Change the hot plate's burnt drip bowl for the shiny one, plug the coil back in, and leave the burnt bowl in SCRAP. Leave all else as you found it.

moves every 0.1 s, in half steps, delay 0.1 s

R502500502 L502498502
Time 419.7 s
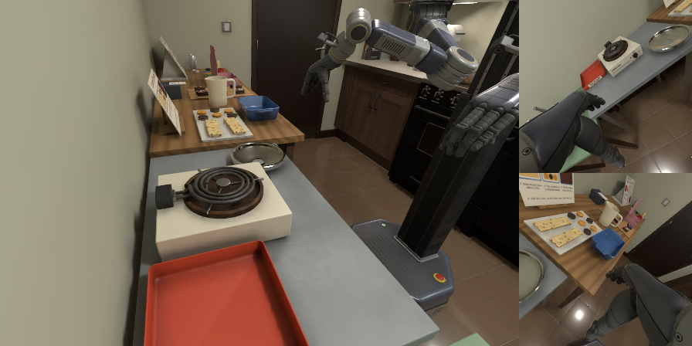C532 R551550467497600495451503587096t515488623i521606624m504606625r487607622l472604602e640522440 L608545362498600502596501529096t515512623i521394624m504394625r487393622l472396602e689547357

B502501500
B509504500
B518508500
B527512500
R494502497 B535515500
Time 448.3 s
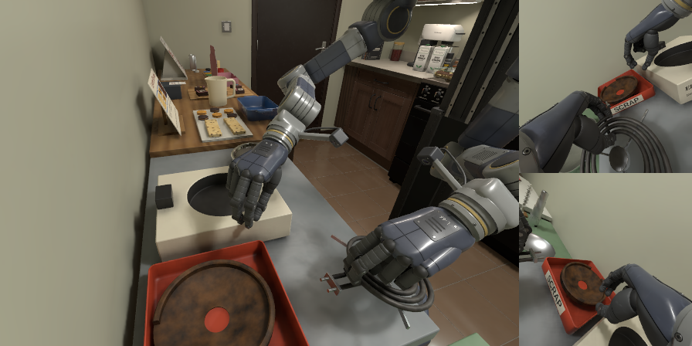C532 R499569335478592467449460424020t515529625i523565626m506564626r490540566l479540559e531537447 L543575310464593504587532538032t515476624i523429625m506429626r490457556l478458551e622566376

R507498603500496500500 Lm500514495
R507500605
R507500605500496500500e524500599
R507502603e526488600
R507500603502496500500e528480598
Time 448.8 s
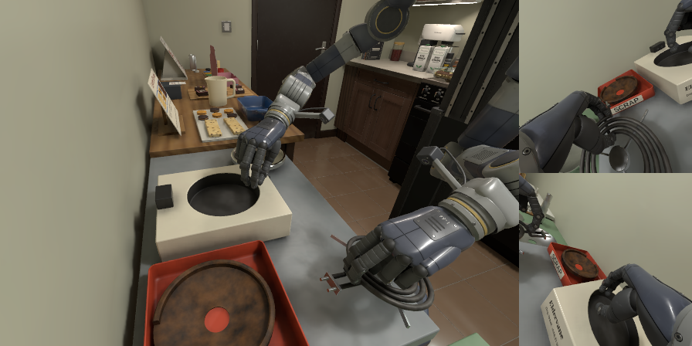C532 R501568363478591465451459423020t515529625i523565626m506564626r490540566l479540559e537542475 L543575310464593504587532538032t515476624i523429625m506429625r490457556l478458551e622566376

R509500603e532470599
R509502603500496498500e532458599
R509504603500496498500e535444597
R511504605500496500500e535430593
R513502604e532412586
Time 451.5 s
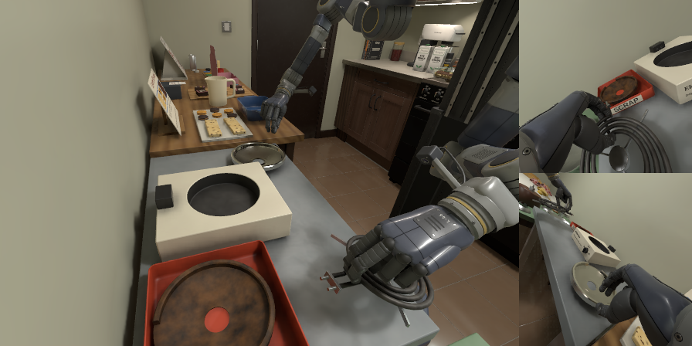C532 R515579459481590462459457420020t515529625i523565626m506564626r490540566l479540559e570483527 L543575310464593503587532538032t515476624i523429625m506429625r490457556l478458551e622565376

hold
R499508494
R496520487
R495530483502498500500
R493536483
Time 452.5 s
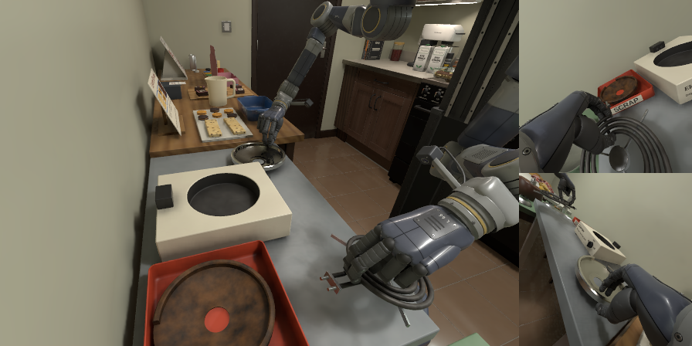C532 R513590454481591462459458419020t515529625i523565626m506564626r490540566l479540559e566494527 L543575310464593503587532538032t515476624i523429625m506429625r490457556l478458551e622565376

Re504510501
hold
hold
R502498498t500505500i501495500m500495500
Ri501494500
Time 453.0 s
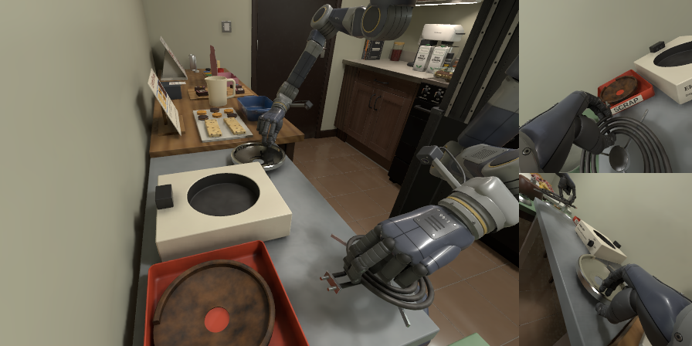C532 R513591454481591462459458419020t515529625i523564626m506564626r490540566l479540559e566496527 L543575310464593503587532538032t515476624i523429625m506429625r490457556l478458551e622565376

Rt500505500i500494500m500494500
Rt500505500i500494500m500494500
Rt500505500i500494500m500494500
Rt499503500i500493500m500499500
Rt500504499i499497499m500497499
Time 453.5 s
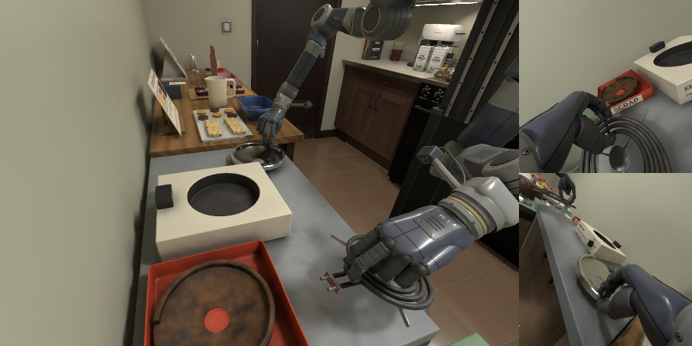C532 R512591454481591462459458419006t515535625i524556626m506557627r490540566l479540559e566496527 L543575310464593503587532538032t515476624i523429625m506429625r490457556l478458551e622565376

Rt501511496i498495498m500495497r500500499l500500499
Rt502518493i498493496m500491495r500500497l500500497
Rt502519493i498492496m500491495
Ri498491496m499490495r500500497
Rr500500497l501501498
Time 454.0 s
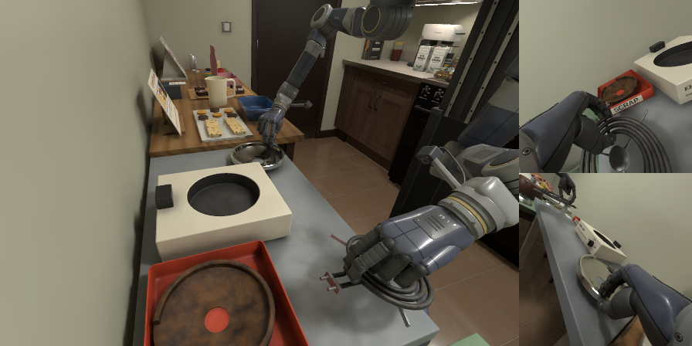C532 R512591454481591463459458419004t515537624i524555626m507556626r490540563l479540557e566496527 L543575310464593503587532538032t515476624i523429625m506429625r490457556l478458551e622565376

Rl501501498
Rr500500497l501501498
Rr500500497l500500498
R502494498
R505480497500504500500m500491496r500501497l500500498
R509462495500508500500
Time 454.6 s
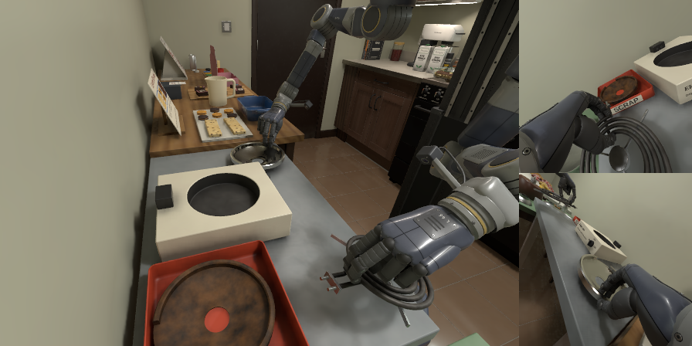C532 R512591454481591463459458419004t515537624i524555626m506556626r490540559l479540553e566496527 L543575310464593503587532538032t515476624i523429625m506429625r490457556l478458551e622565376

R511442496500512500500
R513428494500514502500r499501499l500501499
R515424492500516502500
R514426488500516500500
R510434479500516500500r500502499
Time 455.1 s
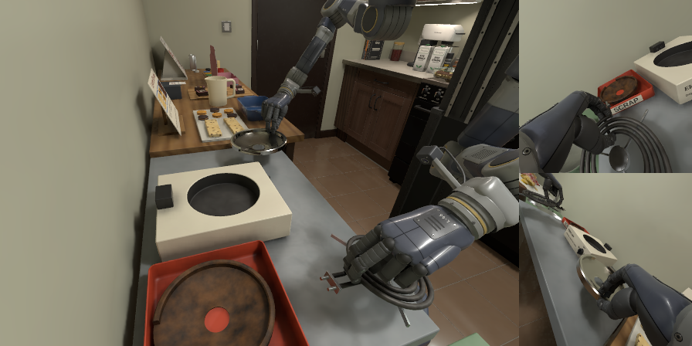C532 R515575453477591465450458424004t515537624i524555626m507556626r490541556l478541552e577486529 L543575310464593503587532538032t515476624i523429625m506429625r490457556l478458551e622565376

R502444464500518502500
R492466436498522502500
R486486413498524500500
R481494404500524500500e496686477
R477496403502524502500e463674451
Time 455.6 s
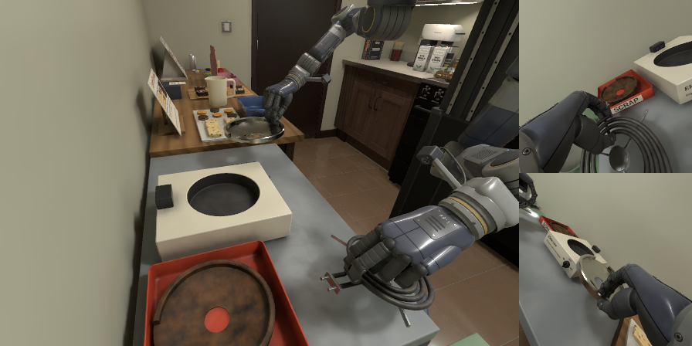C532 R513563439471591470436458435004t515537624i524555626m507556626r490543556l478542551e587500531 L543575310464593504587532538032t515476624i523429625m506429625r490457556l478458551e622565376

R476498399500526502500e439660425
R477498393500526502500
R483498392500528502500 L502498498500500500500
R491498395500528502500
R497500406500524500500e469590359 L504498501
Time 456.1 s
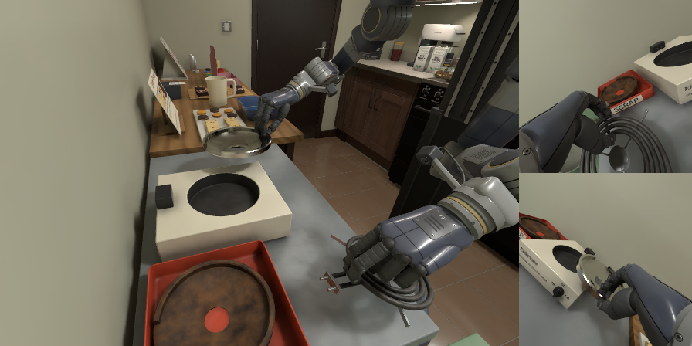C532 R506563410464591478423458452004t515537624i524555626m507556626r490543556l478542551e572545507 L543575310464593503587532538032t515476624i523429625m506429625r490457556l478458551e622566376

R501500423500520500500e483560380
R501500433502518502500e498546392
R502502438502516502500e487526407
R504502438500516502500e460504424
R503500434500518502500m499490495e439488429
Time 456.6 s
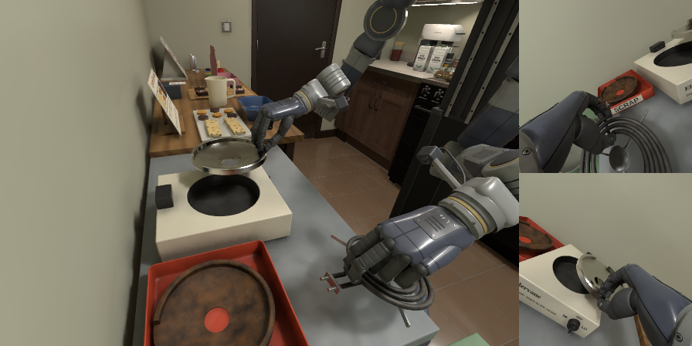C532 R505563389461591486415459468004t515537624i524555626m507556626r490543556l478542551e566562474 L543575310464593503587532538032t515476624i523429625m506429625r490457556l478458551e622565376

R501498431500518502500e433478426
R502502429498518502500e440474421
R503512432498520502500e455474418
R506522440500522502500e470476422
R506526463500518502500
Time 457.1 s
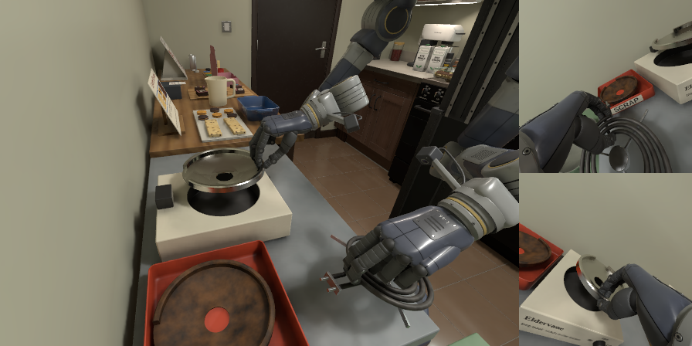C532 R504565371459591494410458485004t515537624i524555626m507556626r490543556l478542551e551556453 L543575310464593503587532538032t515476624i523429625m506429625r490457556l478458551e622566376

R505524485500510502500
R503514496500504500500
hold
hold
hold
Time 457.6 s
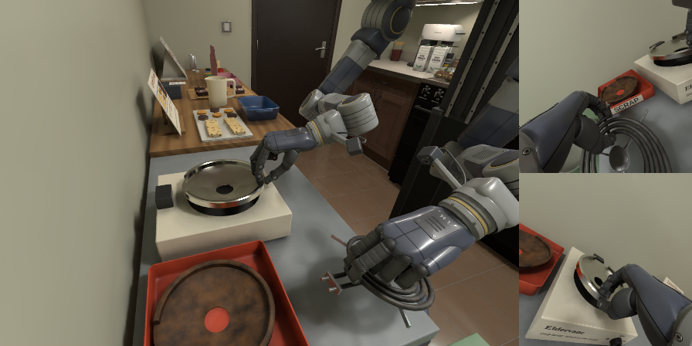C532 R505570366458591498409458494004t515537624i524555626m507556626r490543556l478542551e549554445 L543575310464593503587532538032t515476624i523429625m506429625r490457556l478458551e622565376

hold
hold
R501498504
hold
hold
hold
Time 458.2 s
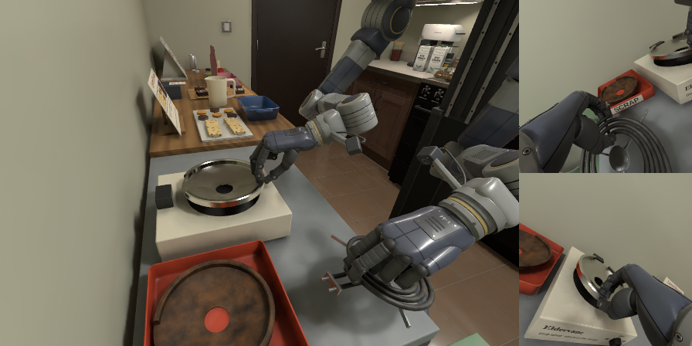C532 R505570366458591498409458494004t515537624i524555626m507556626r490543556l478542551e550555445 L543575310464593503587532538032t515476624i523429625m506429625r490457556l478458551e622565376

R502510502502498502500
R501520504504496503500
R501520504502496498500t503518494i499491497m498489495
R499514504501498494500
R497510504502500488500
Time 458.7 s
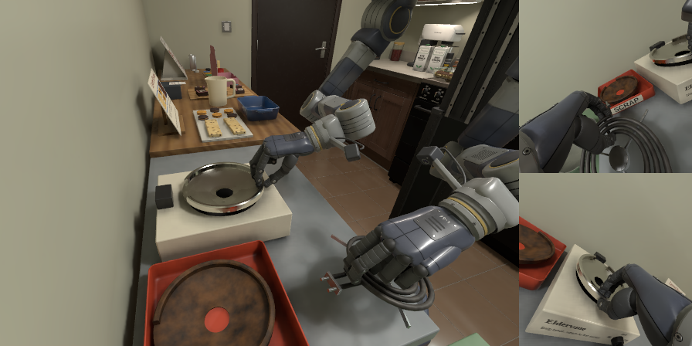C532 R505574366458591499409458491004t516537624i524555626m507556626r490543556l478542551e551556447 L543575310464593503587532538032t515476624i523429625m506429625r490457556l478458551e622565376

R498508502503500484500
R498506500503500484500
R500508502503500484500m500491495
hold
hold
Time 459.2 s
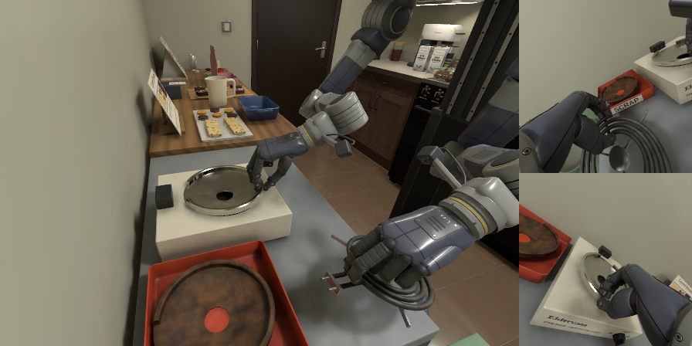C532 R504576367471596500405471490003t517537625i525555626m506556626r490543556l478542551e549554445 L543575310464593503587533538032t515476624i523429625m506429625r490457556l478458551e622565376

R504496501499500508500
R506484501497500518500
R508474501498500524500
R508474503498500522500
R506484503498500514500
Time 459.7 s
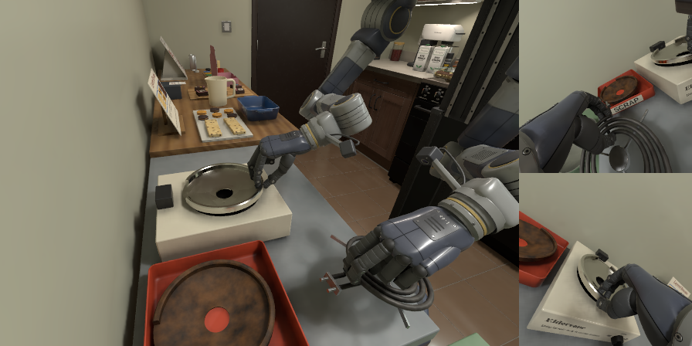C532 R504573367462592500408462491003t517537625i525556626m507556626r490543556l478542551e550555446 L543575310464593503587532538032t515476624i523429625m506429625r490457556l478458551e622565376

hold
hold
hold
hold
R500510502501494496500
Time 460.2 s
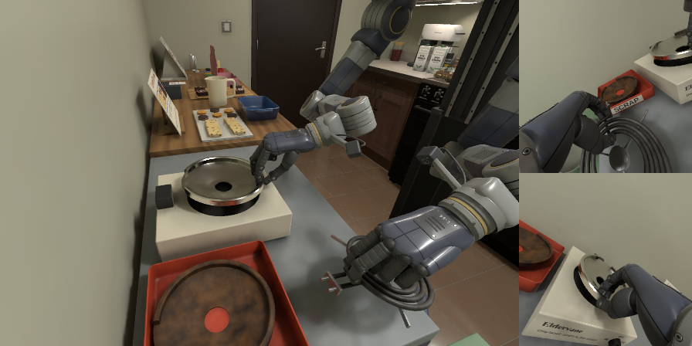C532 R505571367457590499410457491003t517537625i525556626m507556626r490543556l478542551e551556447 L543575310464593503587532538032t515476624i523429625m506429625r490457556l478458551e622565376

R497522504499488492500e502504523
R497522506500490488500e499502518
R497516504503496484500t500517493e495498505
R498512502503498482500e491494494
R498512500503500482500
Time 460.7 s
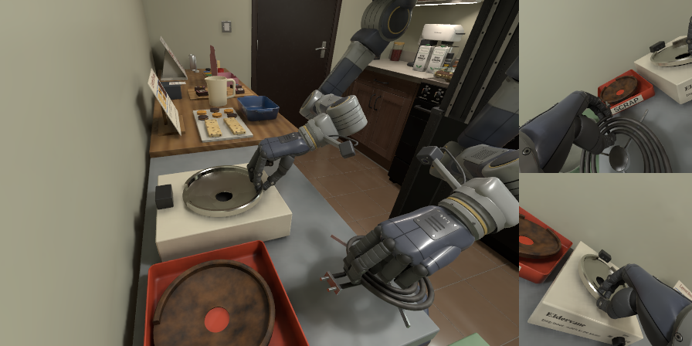C532 R504576367465594497407465485003t517537625i525556626m507556626r490543556l478542551e551556449 L543575310464593503587532538032t515476624i523429625m506429625r490457556l478458551e622565376

R500512502502500488500
hold
hold
Rt501512496i498493498m499492497
Rt500504499i499498499m500497499
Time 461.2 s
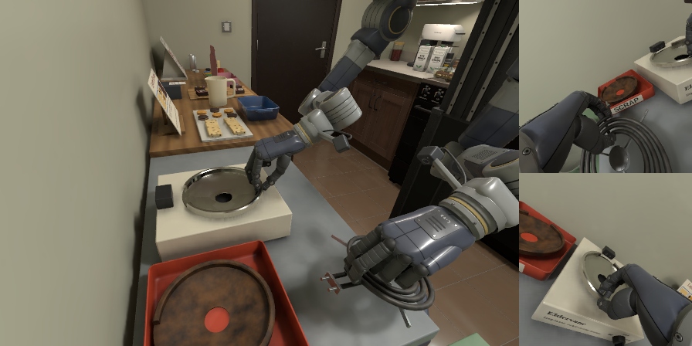C532 R504576367473596497405473484003t516538624i525556626m507556626r490543556l478542551e549555449 L543575310464593503587533538032t515476624i523429625m506429625r490457556l478458551e622566376

Rt500499500i500501500m500501500
Rt500497500i500502500m500502500
Rt500496500i500503499m500503499
Rt500494500i500503499m500504499
Rt499489501i500507499m500506499r500498504l500499502
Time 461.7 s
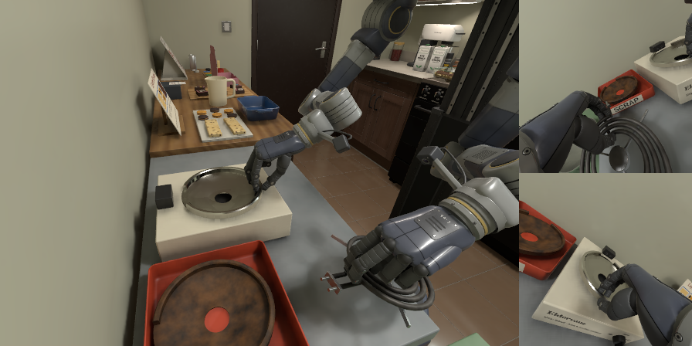C532 R504576367473596497405473484006t516538623i525559626m507559626r490543556l478542551e549555449 L543575310464593503587532538032t515476624i523429625m506429625r490457556l478458551e622566376

Rt499487502i499506500l501498505
Rt499485503i499503500m499502500r500498507l500499504
Rt498484503i499500500r500500504
R506508503502500498500t498483503r500500502l500500502
R506510501t498482503r500500502
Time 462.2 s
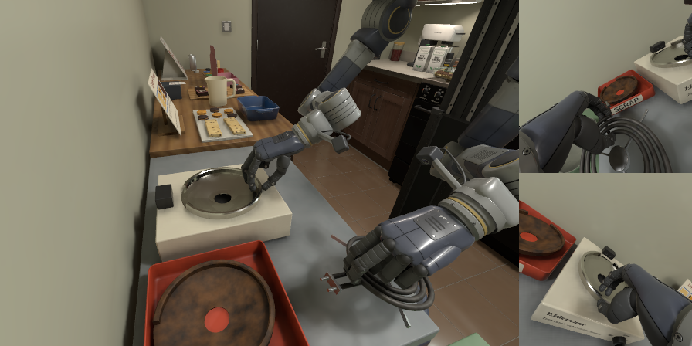C532 R503576367473596497405473484014t516536622i524565625m506565625r490541561l478540556e549555449 L543575310464593503587532538032t515476624i523429625m506429625r490457556l478458551e622566376

Rt498482503r500500502
Rt498482503r500500502l500500502
R506510503t498482503r500500502
R506500503t498481503
R506488503 L499496504
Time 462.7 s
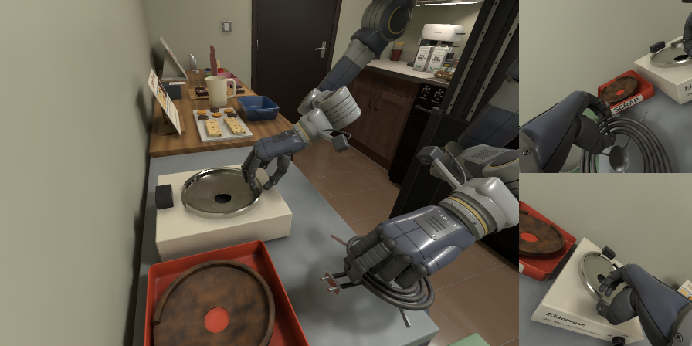C532 R503576367474596498405474484019t515530623i524564625m506564625r490541565l478540558e549555448 L543575310464593503587532538032t515476624i523429625m506429625r490457556l478458551e622566376

R504474503t499485502r500499501l501499501 L482490513
R501460506t500494501 L461482526500502498500
R496462522497500504500t501511499 L443474541
R490474537497500506500t502515499 L429468551501502496500
R485486552499500506500t501514498 L424468556501504496500e535500327
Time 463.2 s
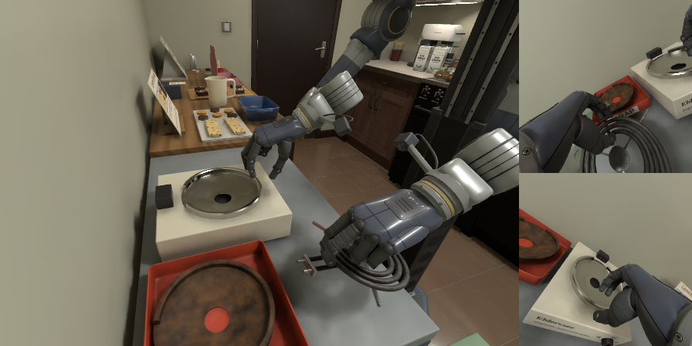C532 R503568370473596497405472484030t514519626i524564625m506564625r490540566l479539560e547554448 L532571316465594504588531537032t515476624i523429625m506429625r490457556l478458551e625567368

R482492560499498508500e523516555 L424470554503504496500
R481494564496498510500e533520560 L420468556
R481496568496498510500t500501500 L420470556503502496500
R479496567496498510500 L421474560503502492500
R481498564497498508500 L423478562503502492500
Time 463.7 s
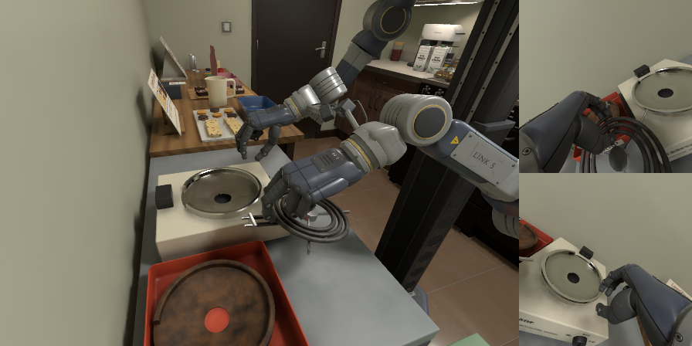C532 R497566387465594495408465483020t515529624i524564625m506564625r490540566l479539560e556559463 L511563332470595507590526534032t515476624i523429625m506429625r490457556l478458551e620562326

R489506545499500506500 L427484563504502490500
R494516523499500504500 L429488563504502488500
R498514510 L429492563504502488500e399450496
L429496563504502488500e403448508
L431498562504500487500e409448522
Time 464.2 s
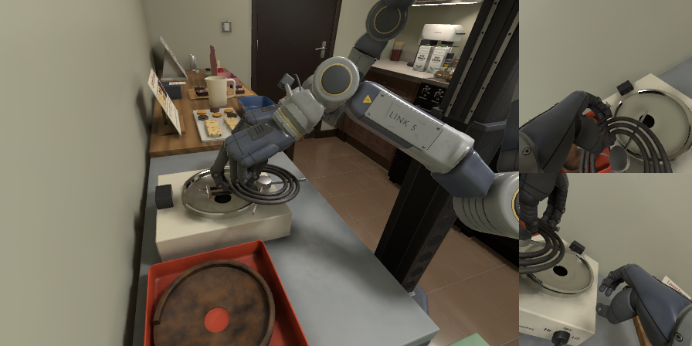C532 R494568395462592493409461483020t515529624i524564625m506564625r490540566l479539560e568563469 L490561349481598510593515533032t515476624i523429625m506429625r490457556l478458551e591549318

L433500560504500487500e418448533
L445508548504502490500e438460532
L462518532503502492500
L479528515
L491534503
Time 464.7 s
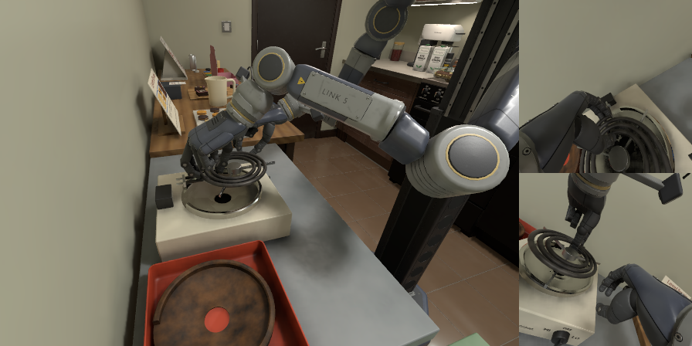C532 R494568395462592493409461483020t515529624i524564625m506564625r490540566l479539560e568563469 L475564362491599513595504532032t515476624i523429625m506429625r490457556l478458551e571537326

L500526498
hold
L502498498
hold
R502502502
R502516500 L502502500
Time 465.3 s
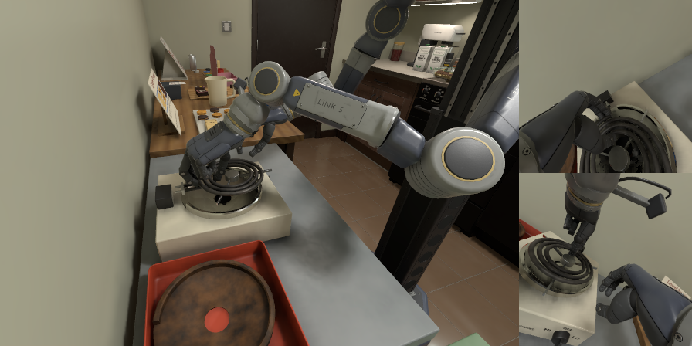C532 R494568395462592493409461483020t515529624i524564625m506564625r490540566l479539560e568563469 L474569362491599513595504532032t515476624i523429625m506429625r490457556l478458551e572538327

R504530501e518506503 L502506500498500500500
R504530501e518504503 L502510500498500502500
R504522501e514504500 L502510500
R504518501e512504500 L502510498
R502516500e510502500 L502510498500500502500
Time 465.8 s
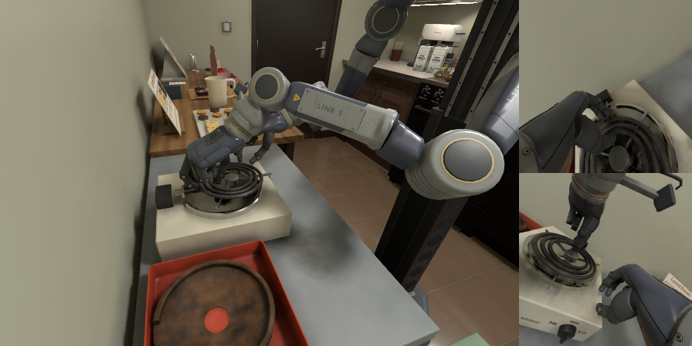C532 R494574395462592493409461483020t515529624i524564625m506564625r490540566l479539560e573565469 L474571362490599512594505532032t515476624i523429625m506429625r490457556l478458551e572539328

R502514500e504500499
L498500500
Rt500495501 L492498497
Rt500493502 L490498496
L488498498
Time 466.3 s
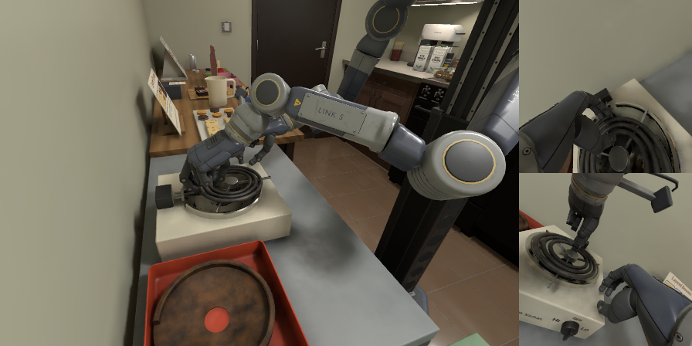C532 R495576395462592493410461483015t515534623i524564625m506564625r490540566l479539560e574565469 L473573361489599512594507532032t515476624i523429625m506429625r490457556l478458551e573540328

Rt501492502 L490498498
Rt501491502 L494496497i499516496
Rt501490502
Rt500489502
Rt500488502
hold
Rt500487503 L492496497
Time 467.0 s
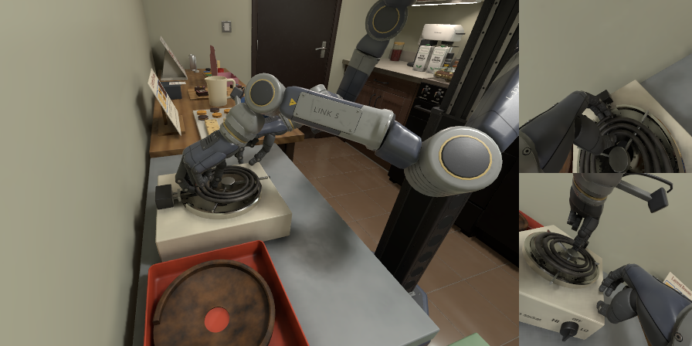C532 R495575395461592493410461483016t515533623i524564625m506564625r490540566l479539560e574565469 L472573361490599512594506532032t515477624i524430625m506431625r490457556l478458551e571539329

L487498494
Rt500486503 L483496493500500502500i498513496m500511496
L485496495
Rt500485502 L483496493
Rt500484502 L481496491i499510497m500508497
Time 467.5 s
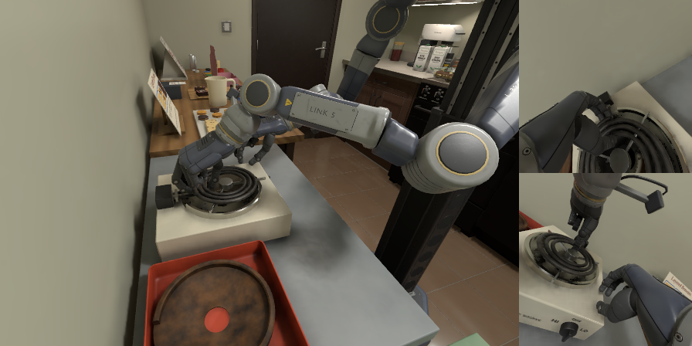C532 R495575395461592493410460483016t515533624i524564625m506564625r490540566l479539560e574565469 L470573361490599512594506532032t515480624i524433625m506433625r490457556l478458551e570537329

Rt500483502 L479496490
L478494488t503464489i499511497m500509496
Rt499483502 L482496489
Rt499483502
L497496495
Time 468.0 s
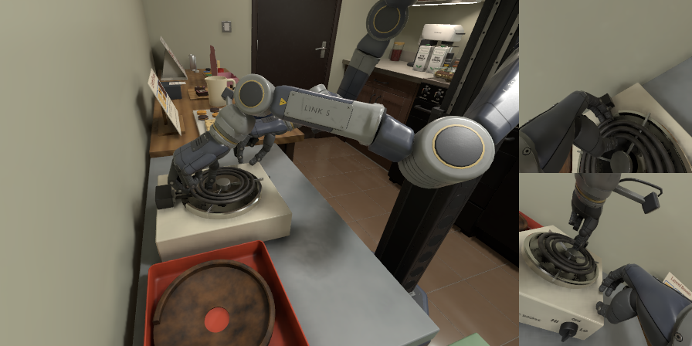C532 R495575395461592493410460483018t516531624i524564625m506564625r490540566l479539560e574565469 L467573360490599513595505532032t515484625i524436624m506436623r490457556l478458551e568536330

Rt499483502 L504496499
L504496499
Rt499483502 Lt503465490i498512496m499510496
Rt499484503
hold
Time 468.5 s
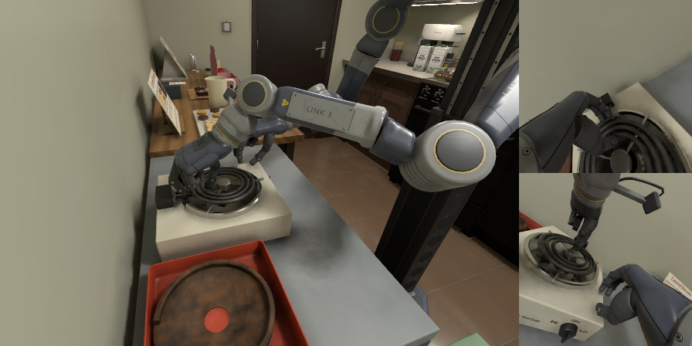C532 R494575395461592493410461483020t515529624i524564625m506564625r490540566l479539560e574565469 L468573360490599512594506532032t515481625i524434625m506434624r490457556l478458551e569537330

L500496498
L502496498
L506496501t503467490m500512495
Rt499483501
Lt502469490i497516495m500514494
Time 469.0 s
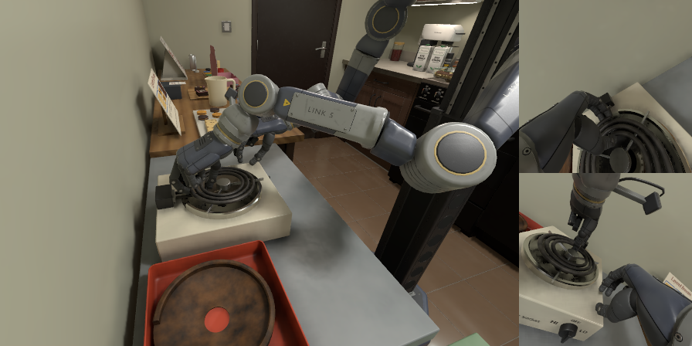C532 R494575395461592492410461483020t515530625i524564625m506564625r490540566l479539560e574565469 L469573360489599512594506532032t515479625i524432625m506432625r490457556l478458551e570538329

hold
hold
R502500500t499480501i500504500m500504500 Lt502475493i499513496m500512495
R502486500t499469499i500512500m500513500 Lt501490499i500505499m500505499
R504474501t499463497i500518500m500518500 Lt500501500i500499500m500499500
R506466501t500471496 L506494501t500502500i500498500m500498500
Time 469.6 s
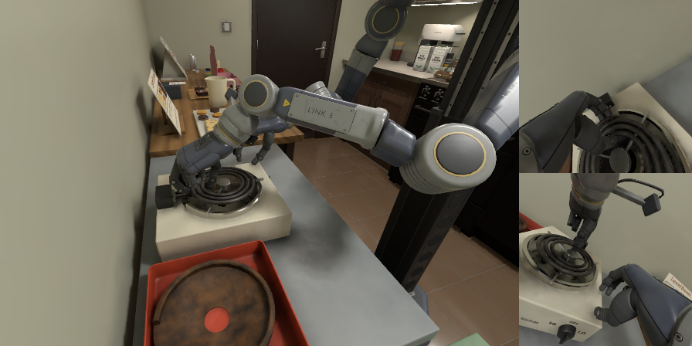C532 R494574395462592493409461483029t515522625i524566625m506566625r490540566l479539560e572564469 L469573360489599512594507532032t515479624i524432625m506432624r490457556l478458551e570538329

R505464505t500497499 Lt500502500i500497500m500497500
R509468510500498502500t500514502 L504492501t500503500i500496500m500496500
R515472517500494502500t500518502e506500511 L504480501t500504500i500494500m500494500r500501504l500501501
R520476524500492502500t501512501e522504512 L504464503t500502500l501502505
R521480530500492500500t501506500e541510509 L504456501t500500499i500498500r500503504l500502504
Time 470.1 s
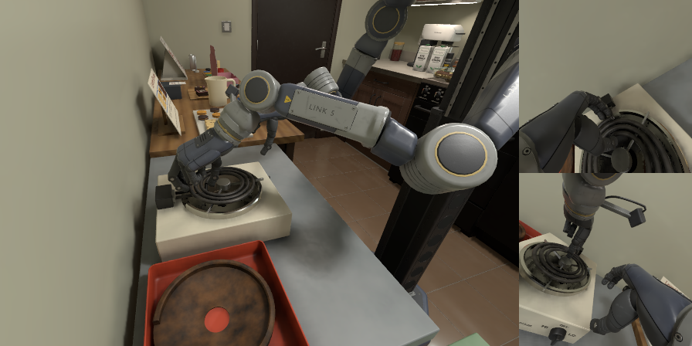C532 R496565397461592492410461481063t514504624i524583625m506583625r490540566l479539560e570564470 L469570360489599512594507532042t515484625i524426625m506427625r490458557l478458551e570537329

R525482533500492500500e556510503 L509456497498500502500t500498500r500501505l501502506
R527482533500490502500e561510500 L531464483495502505500r500501505
R525480531500490502500e554508503 L557470471494506509500t500499500l501501504e543524458
R525480531500490502500 L577476462492508513500e565536452
R525480533500492502500 L586478455490508514500r500500502
